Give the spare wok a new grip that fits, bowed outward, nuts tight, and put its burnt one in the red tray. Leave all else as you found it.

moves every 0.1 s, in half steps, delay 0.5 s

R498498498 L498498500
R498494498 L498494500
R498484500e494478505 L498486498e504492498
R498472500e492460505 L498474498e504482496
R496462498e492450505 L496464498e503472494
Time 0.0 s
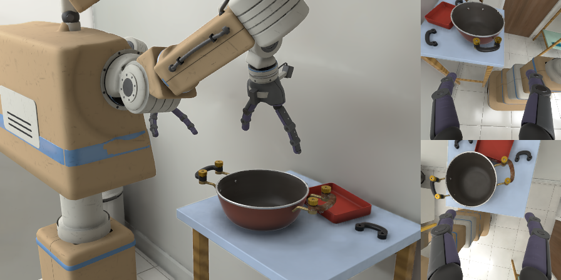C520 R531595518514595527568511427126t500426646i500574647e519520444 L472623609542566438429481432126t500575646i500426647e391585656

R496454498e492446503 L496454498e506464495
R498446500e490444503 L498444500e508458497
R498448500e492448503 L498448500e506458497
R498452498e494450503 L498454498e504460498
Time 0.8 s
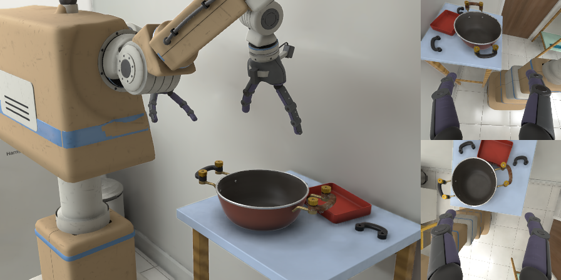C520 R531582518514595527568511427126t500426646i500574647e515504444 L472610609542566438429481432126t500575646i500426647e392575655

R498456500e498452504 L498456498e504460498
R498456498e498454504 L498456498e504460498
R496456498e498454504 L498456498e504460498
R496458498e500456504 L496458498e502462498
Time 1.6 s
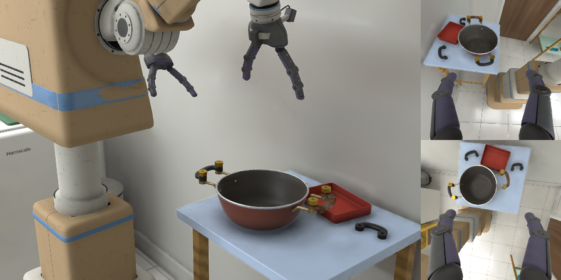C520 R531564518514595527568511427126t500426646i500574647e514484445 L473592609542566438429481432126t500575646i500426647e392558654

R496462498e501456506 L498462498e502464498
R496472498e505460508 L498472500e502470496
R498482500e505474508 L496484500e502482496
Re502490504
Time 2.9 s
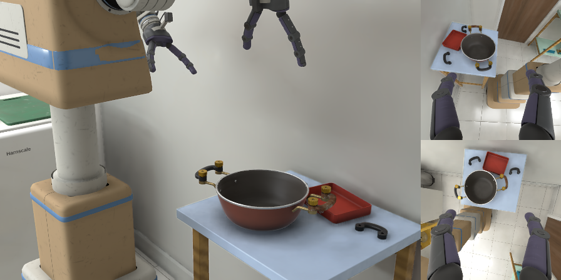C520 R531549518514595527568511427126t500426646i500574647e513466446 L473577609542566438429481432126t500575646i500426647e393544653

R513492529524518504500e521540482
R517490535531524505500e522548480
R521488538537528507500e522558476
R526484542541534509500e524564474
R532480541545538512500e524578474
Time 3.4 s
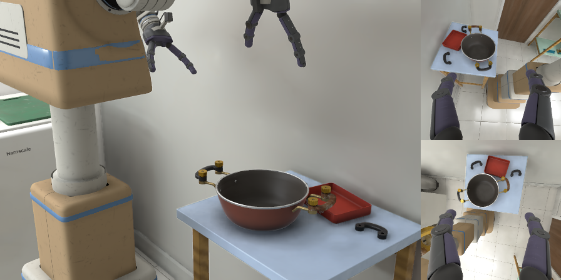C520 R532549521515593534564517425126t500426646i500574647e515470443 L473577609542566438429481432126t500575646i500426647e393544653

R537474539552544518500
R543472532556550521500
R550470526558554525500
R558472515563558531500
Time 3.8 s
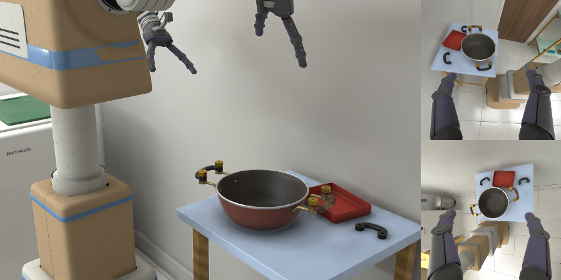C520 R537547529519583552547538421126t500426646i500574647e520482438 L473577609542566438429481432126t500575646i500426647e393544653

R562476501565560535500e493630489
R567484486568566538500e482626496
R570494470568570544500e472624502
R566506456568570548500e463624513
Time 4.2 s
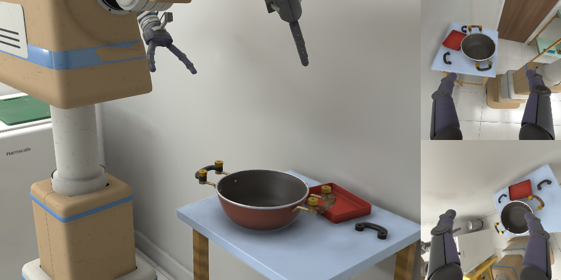C520 R547542538530563572513572432126t500426646i500574647e522502432 L473577609542566438429481432126t500575646i500426647e393544653

R561528443569572550500e454626522
R556546431569576552500e444622531
R543564422567576554500e435616542
R527584415567578558500e426610553
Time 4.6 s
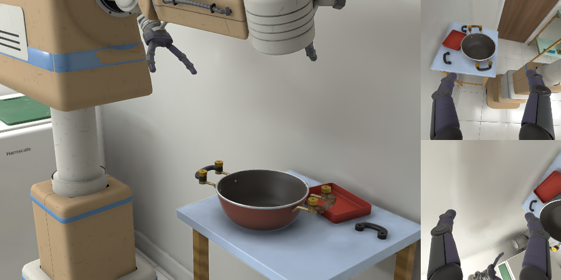C520 R562537537552536577467592479126t500426646i500574647e519530431 L473577609542566438429481432126t500575646i500426647e393543653

R507602413563580559500e419600561 L496498500
R485616417559582559500e416590569
R463622423555580557500e414578574
R445630422555586557500e412566578
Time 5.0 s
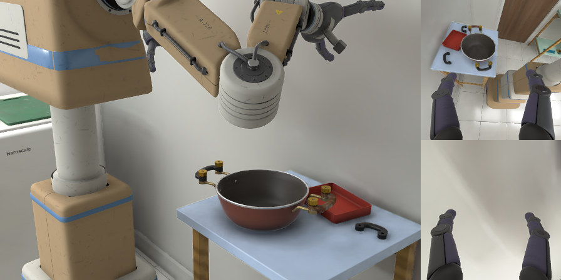C520 R576545523578527557442566548126t500426646i500574647e506557436 L473577609542566438429481432126t500575646i500426647e393544653

R436632407559600559500e415550582
R438630365571632558500e428534578
R450614318580660545500e459520560
R463584300574664526500e495508531
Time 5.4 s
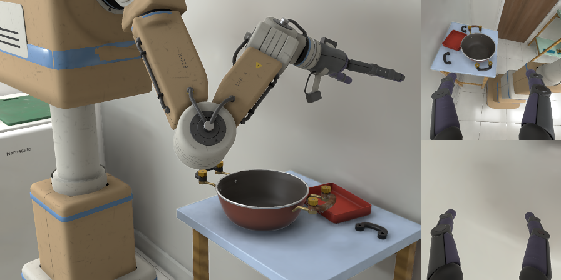C520 R577569504587544523470509595126t500426646i500574647e487576450 L473577609542566438429481432126t500575646i500426647e393544653

R470552314559650509500e516500501
R467536330548636498500e525496484
R461526353540622493500e522494476
R455522373535612491500e518494476
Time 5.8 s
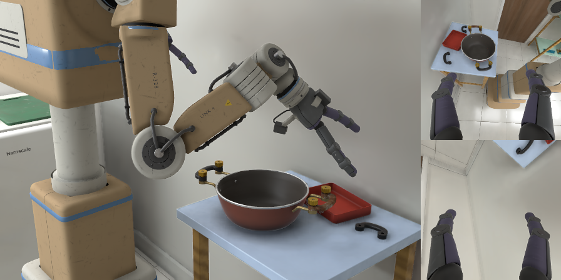C520 R564599478564576487556466575126t500426646i500574647e471584466 L472577609542566438429481432126t500575646i500426647e393544653

R453520396529600489500e514494479
R455518418525586490500e510496481
R461514439519568492500e507496483
R466510455514554495500
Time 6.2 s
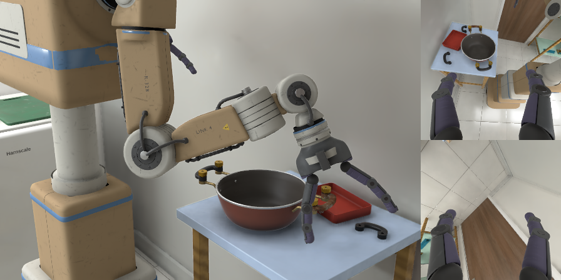C520 R555612440533590472586459471126t500426646i500574647e474584468 L473577609542566438429481432126t500575646i500426647e393544653

R473506466510542495500
R484502479506526495500
R493500491502512498500
R498498496500502500500
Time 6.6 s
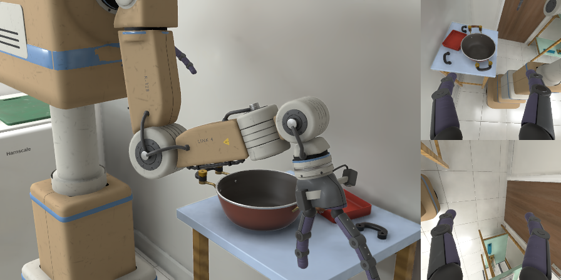C520 R544618421520595475542469415126t500426646i500574647e477584466 L472577609542566438429481432126t500575646i500426647e393544653

R498496498
hold
hold
hold
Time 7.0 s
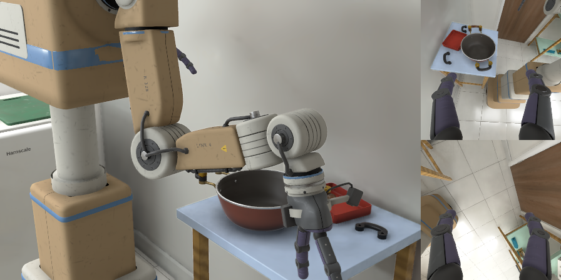C520 R539620415516596478518475405126t500426646i500574647e477584466 L473577609542566438429481432126t500575646i500426647e393544653

R498496500
R496494500
hold
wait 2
B499504504
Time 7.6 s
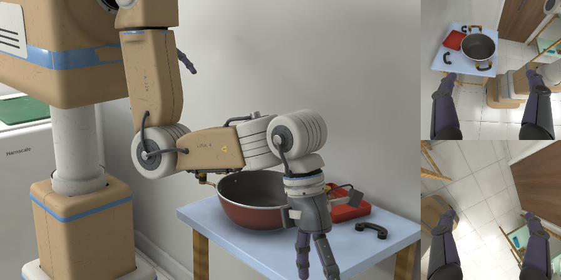C520 R539620415516596478517475405126t500426646i500574647e477584465 L473577609542566438429481432126t500575646i500426647e393544653

B498515515
B496528530
B493540542
B491548550
B490551553
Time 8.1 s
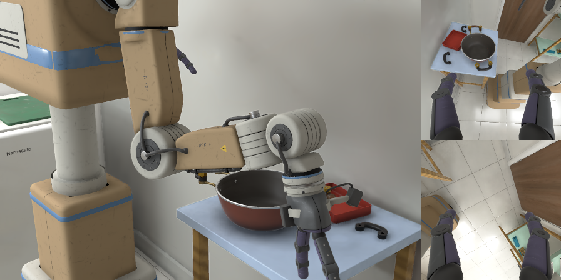C520 R539620415516596478517475405126t500426646i500574647e477584466 L472577609542566438429481432126t500575646i500426647e392544653

B491548551
B492542544
B495531532
B497517518
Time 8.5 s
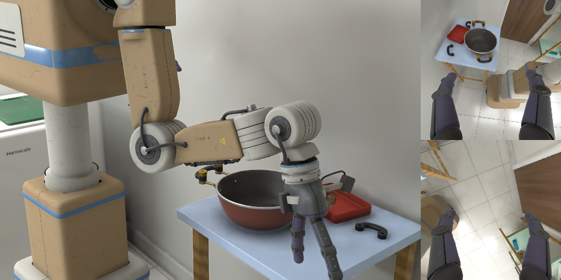C520 R539620436518596479526475407126t500426646i500574647e470584483 L454577623548566442436481425126t500575646i500426647e364544659

B501506509
B509501509
B518501518
B527503528
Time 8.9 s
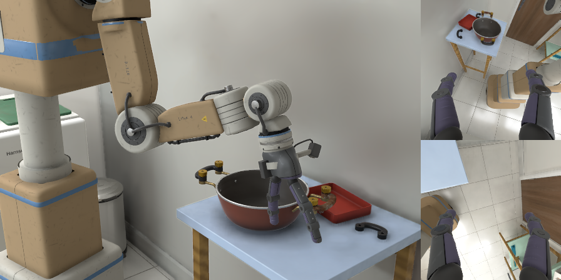C520 R535619466521596482539475412126t500426646i500574647e463583501 L424577639556566449447481417126t500575646i500426647e334544661

B535505535
B539505539
B541506543
B540506542
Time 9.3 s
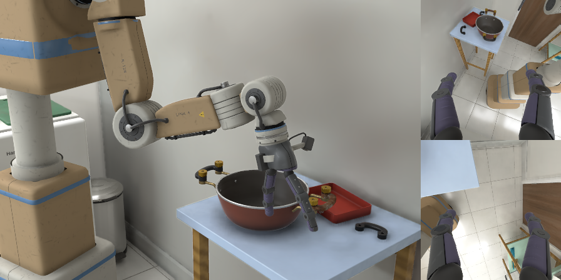C520 R538620473522596483543475413126t500426646i500574647e465583508 L420577642557566452451481415126t500575646i500426647e331544663

B538505540
B532504534
B525503526
B517502517
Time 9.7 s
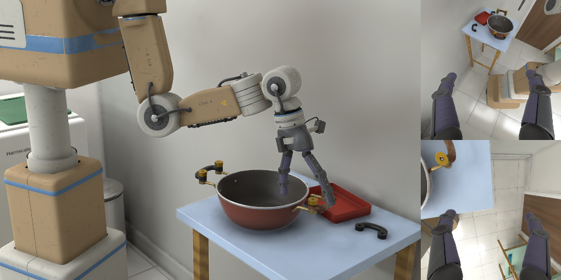C520 R551620505523596485552475418126t500426646i500574647e476583531 L416577660562566458460481410126t500575646i500426647e325544670

hold
hold
hold
hold
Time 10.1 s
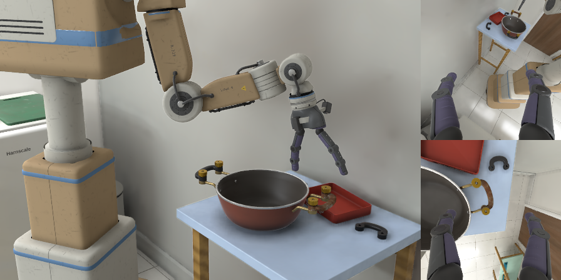C520 R562620535525596487560475424126t500426646i500574647e483584550 L412577675566566465470481407126t500575646i500426647e320544675

hold
hold
hold
hold
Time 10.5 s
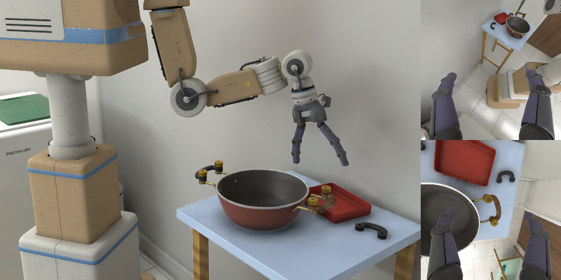C520 R564620543525596489562475426126t500426646i500574647e485584556 L409577678567566467472481406126t500575646i500426647e318544676

R498498498512542495500t500505500i500494500
R498498498523584490500t500512500i500488500
R498496498527600488500t500512500i500489500
R498496498527604488500t500510500i500489500
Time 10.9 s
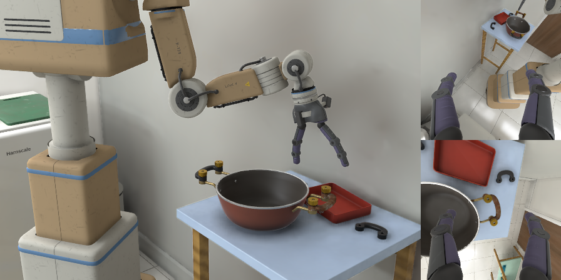C520 R564620543525596488562475426126t500426646i500574647e485584556 L410577679567566467472481406126t500575646i500426647e319544677

R498498498525602488500t500507500i500489500
R498498498527604488500t500505500i500489500
R498498498527600488500t500505500i500489500
R498498498527602490500t500506500i500489500
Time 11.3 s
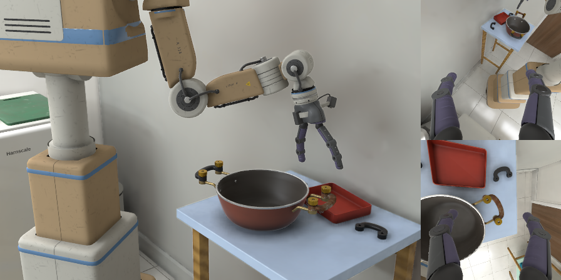C520 R564620543525596489527482405114t500434646i500565647e486583554 L410577678567566467472481406126t500575646i500426647e319544676

R500496498525600490500t500507500i500489500
R498496498525600488500t500508500i500489500
R498498498527602488500t500508500i500489500
R498500498527596490500t500508500i500488500
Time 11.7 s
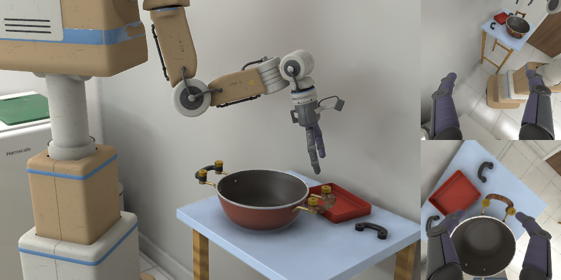C520 R564620543525596488461499408093t500443647i500553647e487582551 L410577678567566467472481406126t500575646i500426647e319544676

R495504488518562498500t500508500i500489500
R492512475511530509500t500508500i500494500
R489522461511518515500t500511500i500496500
R486528453514518519500t500512500 L498498498
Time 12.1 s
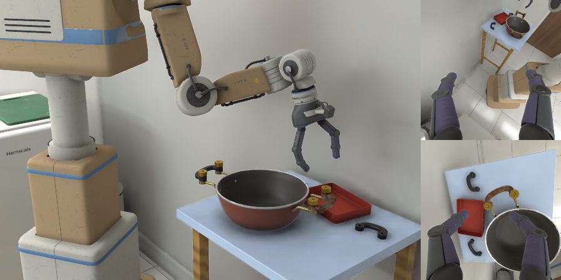C520 R564620543525596488407521471069t500453647i500539647e490580546 L410577678567566467472481406126t500575646i500426647e319544677

R484532451512520521500t500504499i500492498
R484530455510518521500t500504499i500499499
R487522463508516517500i500501500
R492514473505510512500t500503500
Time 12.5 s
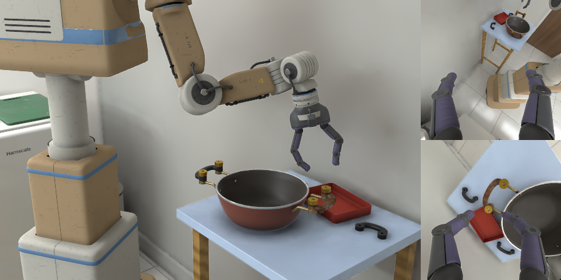C520 R563622540520598491403521514048t500463647i500528647e493579547 L410577678567566467472481406126t500575646i500426647e319544677

R493506485503506506500
hold
hold
R498496500
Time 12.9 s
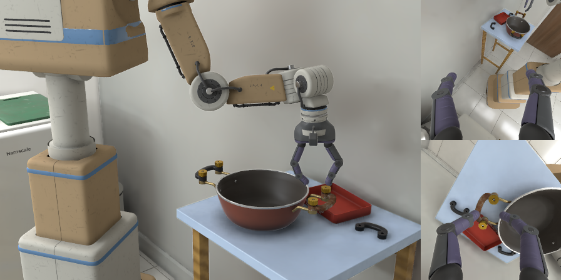C520 R560629531506600498404506528036t500471646i500523646e498578548 L410577678567566467472481406126t500575646i500426647e319544676

hold
hold
hold
R498508496
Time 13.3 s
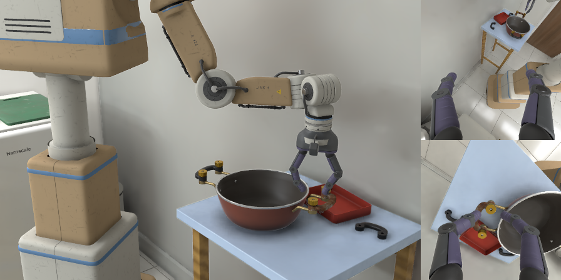C520 R558631528500600501406500533036t500474646i500526647e501576548 L410577678567566467472481406126t500575646i500426647e319544676

R498520496
R498526498
R498522498
R498516498
R498508498
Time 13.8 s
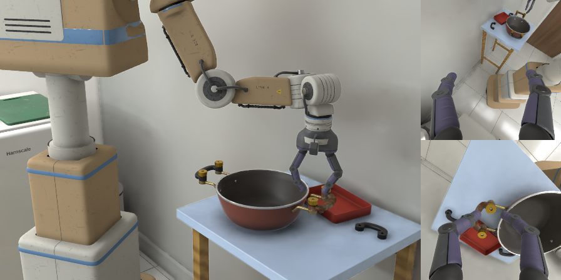C520 R558631528500600500406500533036t500474646i500526647e502576549 L410577678567566467472481406126t500575646i500426647e319544677

hold
R498498500
hold
hold
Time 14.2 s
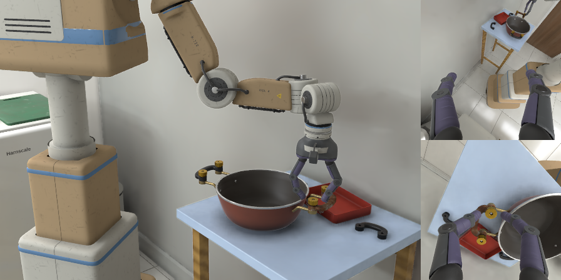C520 R558637527500600501406500533036t500474646i500526647e503577553 L410577679567566467472481406126t500575646i500426647e319544677

Rt500504500i500495500
R496498498500498498500
Rt500504500i500495500
R498496498500498500500t500504500i500495500
Rt500504500i500495500
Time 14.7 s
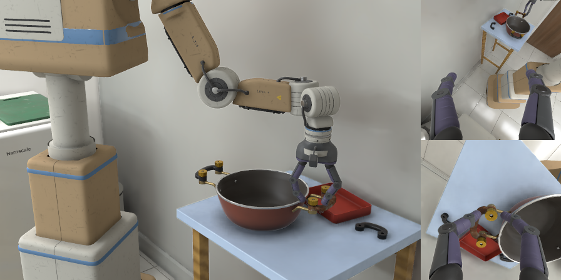C520 R558638528500600500406500533036t500474646i500526647e503577554 L410577678567566467472481406126t500575646i500426647e319544676

Rt500504500i500495500
R498498500500498500500t500504500i500499500
R498498500500496500500t500499500i500498499
R496498498500480500500t500506498i500489496
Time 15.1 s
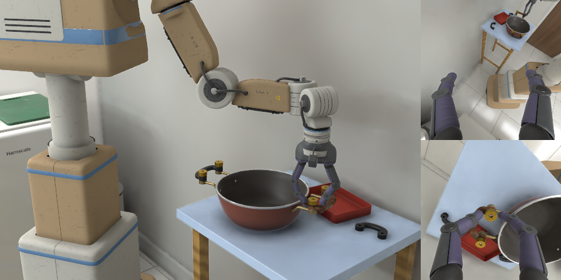C520 R558638527500600500405500532025t500479646i500520647e503577554 L410577678567566467472481406126t500575646i500426647e319544677

R496498498500462500500t500512495i500479491
R498496498500454498500t500517492i500474488
R498496498500456498500t500517493
R498496498500472500500i500476489
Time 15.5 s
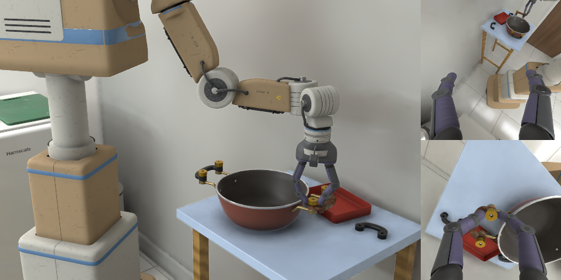C520 R558638528500600500405500530021t500481646i500519647e503577554 L410577678567566467472481406126t500575646i500426647e319544677

hold
hold
R498496500500458498500
R498496500500414500500
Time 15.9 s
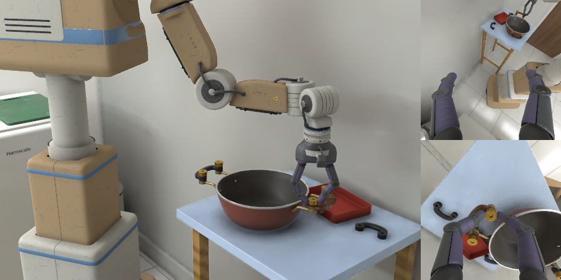C520 R558638528500600500400500500017t500483645i500516646e501578554 L410577678567566467472481406126t500575646i500426647e319544677

R498496498500396500500
R498496498500398500500
R498496498500394498500
R498496498502396500500
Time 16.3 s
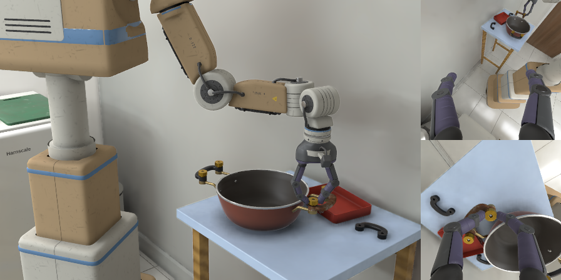C520 R558638528500600500401500484017t500483645i500516646e500578554 L410577678567566467472481406126t500575646i500426647e319544677

R498496498502396500500
R498496498500394500500
R498496498500396498500
R498496498500398500500
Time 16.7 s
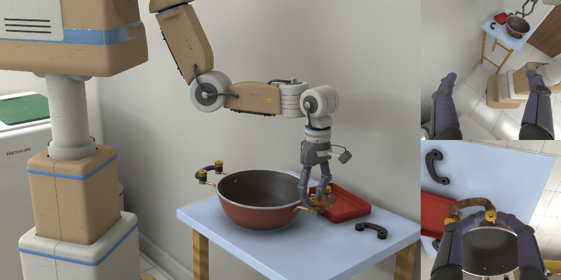C520 R558638528500600499441499419017t500483645i500516646e497579554 L410577678567566467472481406126t500575646i500426647e319544676

R498496498500396500500
R498496498502396500500
R498496498502396500500
R498496498500396500500
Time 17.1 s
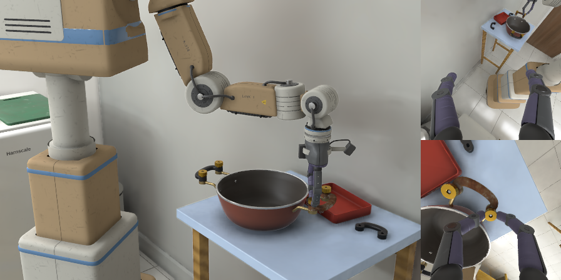C520 R558638527500600500514500401017t500483645i500516646e496580555 L410577678567566467472481406126t500575646i500426647e319544676

R498494500500398500500
R498496500500396500500
R498496498500396500500
R496496498500394500500e517492490
